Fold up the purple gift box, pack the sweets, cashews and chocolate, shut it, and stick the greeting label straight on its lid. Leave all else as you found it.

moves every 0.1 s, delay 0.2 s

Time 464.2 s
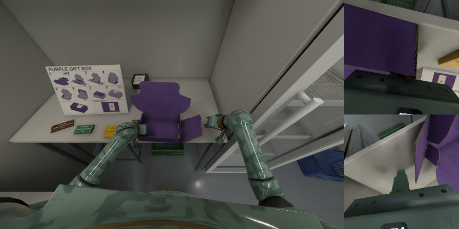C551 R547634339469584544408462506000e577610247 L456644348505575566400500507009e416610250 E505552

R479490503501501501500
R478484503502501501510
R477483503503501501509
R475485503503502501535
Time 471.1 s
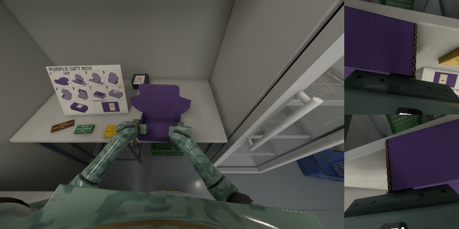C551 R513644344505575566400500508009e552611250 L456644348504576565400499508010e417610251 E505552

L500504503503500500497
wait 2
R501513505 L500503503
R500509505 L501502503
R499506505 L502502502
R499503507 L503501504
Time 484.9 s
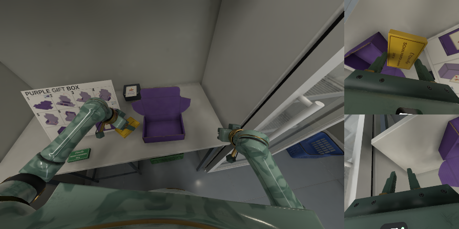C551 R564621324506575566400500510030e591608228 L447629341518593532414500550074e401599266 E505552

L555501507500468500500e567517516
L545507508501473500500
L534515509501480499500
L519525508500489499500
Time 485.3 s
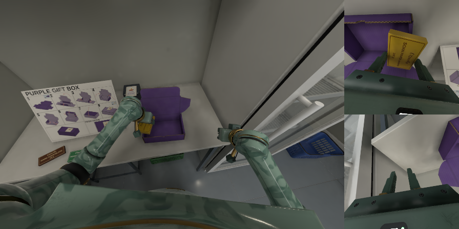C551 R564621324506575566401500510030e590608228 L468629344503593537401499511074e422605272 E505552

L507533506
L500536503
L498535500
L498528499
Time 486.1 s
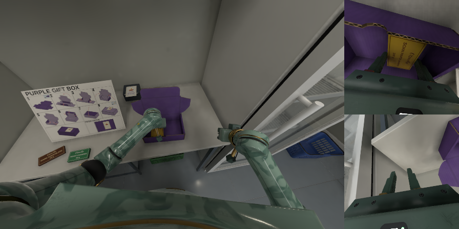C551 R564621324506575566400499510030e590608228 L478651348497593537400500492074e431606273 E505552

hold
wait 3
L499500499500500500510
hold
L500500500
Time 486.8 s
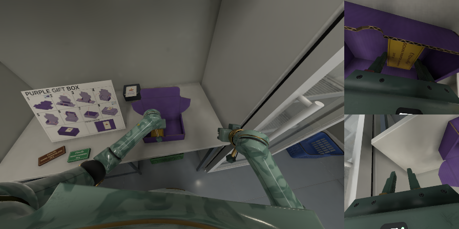C551 R564621324506575566400499510030e590608228 L477651348497593537400500492074e431606273 E505552

hold
L500496499
L500479497e498500501
L498462494
L492458491500501500500
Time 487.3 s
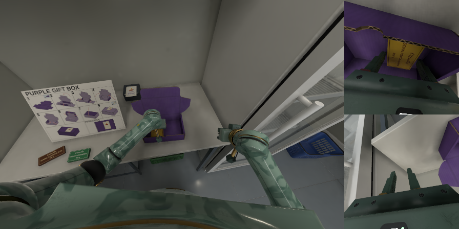C551 R564621324506575566400499510030e590608228 L477651347497593537400500492084e431606273 E505552

L484464489500503501500
L472474487499510501500
L463483485498517502500
L453492482497520502500
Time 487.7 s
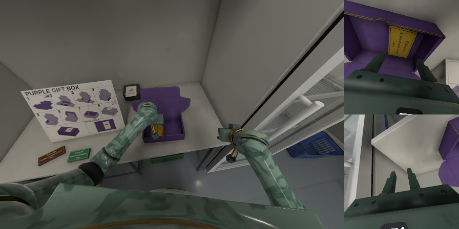C551 R564621324506575566400499510030e590608228 L474635344498593538400500494084e429607271 E505552

L447498480497521502497
L444500479497521502497
L444501479497522502500
L444501479497522502500
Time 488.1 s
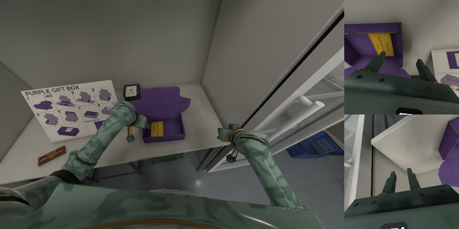C551 R564621324506574566400499510030e591608228 L453631336507594534403498526081e403601262 E505552

L444500479498521502500
L444500480498521502500
L444500480497521502500e466465470
L444500479497521502500e475469471
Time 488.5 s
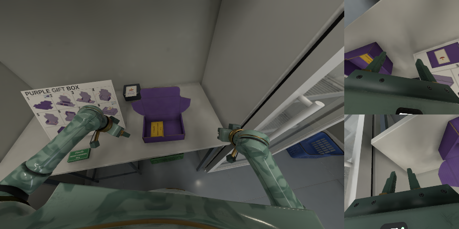C551 R564621324506574566400499510030e591608228 L432631328513595528414496551081e386591252 E505552

L445500479498521502497e481473473
L445501479498521502500e486478476
L444501479497521502500e491484480
L443501479497521502500e495488484
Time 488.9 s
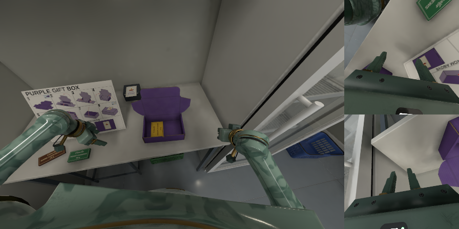C551 R564621325506575566400499510030e591608228 L405632319519596519437497578078e372575238 E505552

L443501479497521503500e496491488
L444501478497521503500e497493493
L448501479497520502500
L467501487498513502500
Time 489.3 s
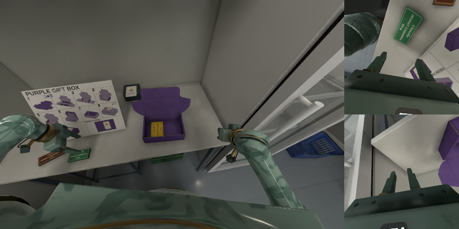C551 R564621324506575566400499510030e591608228 L381632310521597510464498593078e370571232 E505552

L488501495
hold
hold
L500500499500500500500
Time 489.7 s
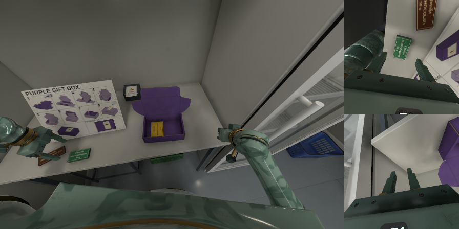C551 R564621324506575566400500510030e591608228 L369632306520598505479500598078e370570232 E505552

hold
L504509501500500500497
L512525503500500500497
L516536504
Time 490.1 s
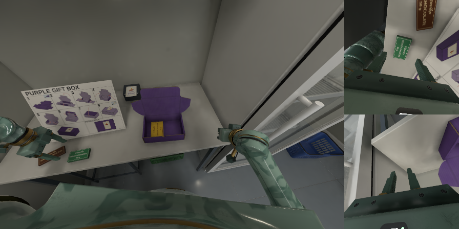C551 R564621324506575566400500510030e591608228 L369632306520598505479500598078e370570232 E505552

L516537504
L513532503
L508527501
L504518500500500500497e509513502
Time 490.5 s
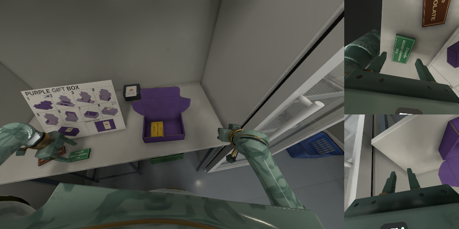C551 R564621324506575566400500510030e591608228 L375645307521598504479500598078e374576234 E505552

L502508500
L501501500500500501497
hold
L500499499500500500497
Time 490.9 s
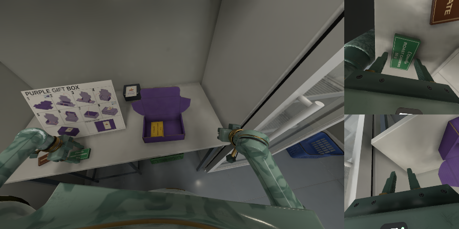C551 R564621324506575566400499510030e591608228 L377653307521598504479500598072e377582236 E505552

hold
L499500500500500500497
hold
L500500500500500500497
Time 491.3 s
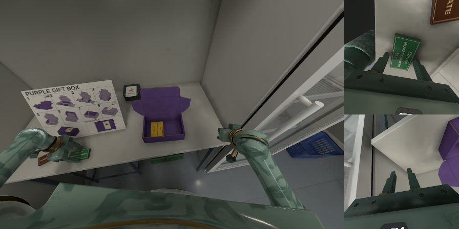C551 R564621324506575566400500510030e591608228 L377653307520598504479500598066e377582235 E505552

hold
L500499500500500500497
hold
L500499500500500500497
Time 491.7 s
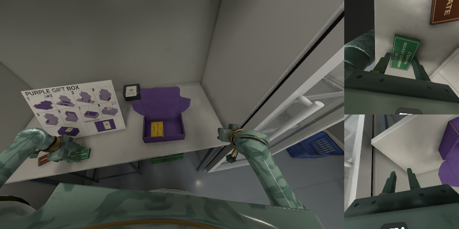C551 R564621324506575566400500510030e591608228 L377653307520598504479500598060e377582236 E505552

hold
L500500499500500500497
hold
hold
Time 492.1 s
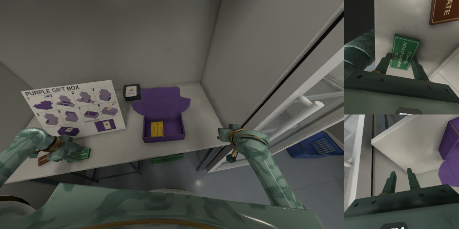C551 R564621324506575566400500510030e591608228 L377653307520598504479500598055e377582235 E505552

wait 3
L506482503
L513465508500498500500
L525464516501492500500
L537473522500485500500
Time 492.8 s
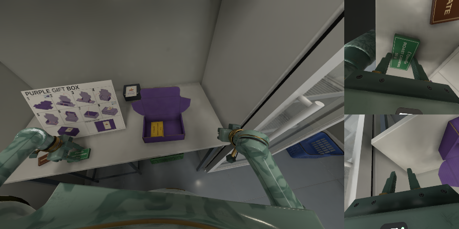C551 R564621324506575566400500510030e591608228 L379648308520598504479500598055e374578235 E505552

L547480528500481499500e500501521
L552485532500480499500e505508528
L555487533500480499500e509512534
L555487532500480500500e514515537
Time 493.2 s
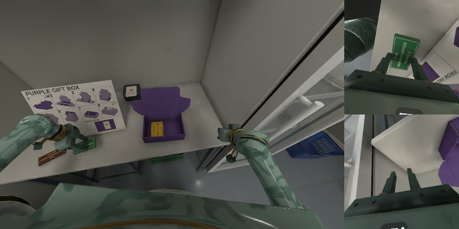C551 R564621324506574566400500510030e591608228 L395638318518598509457500590055e374577244 E505552

L556487530501480500500e520518537
L557488528501481499500e525520538
L558491524500481499500e530520537
L559493520500480499500e534520536
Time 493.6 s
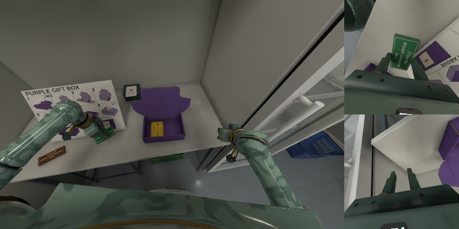C551 R564621324506575566400500510030e590608228 L419632331515598514433500574055e382585260 E505552

L560494517501480500500e538519534
L561496513501480500500e542517532
L562497510500480500500e546515529
L563499508500480499500e549513526
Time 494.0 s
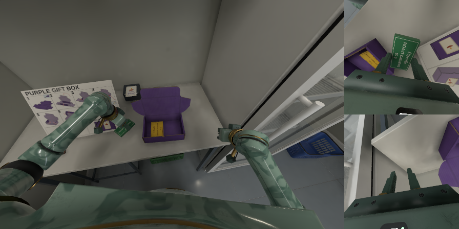C551 R564621324506575566400500510030e590608228 L444630339510598518415499552055e398592274 E505552

L563500507500480499500e552511524
L563499506500480500500e556508521
L563499506501480500500
L561500507501481499500
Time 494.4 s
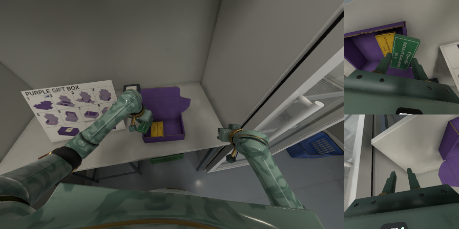C551 R564621324506575566400500510030e590608228 L468630342506598520404500528055e415596283 E505552

L554505508500483499500
L543512509500485500500
L526523509501491500500
L512532508501497499500
